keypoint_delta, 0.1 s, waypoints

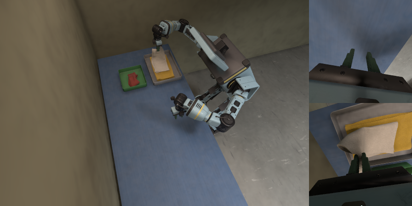R -14 1223 1412, -1 100 0, 28 0 -96, 10. L 131 1245 708, 1 100 0, 95 -1 32, 36. Base. Camera 2179, -3 83 55, 100 4 0

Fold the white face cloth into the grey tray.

R501501498501500496498500505 L498500500504500500503501501 B500500500
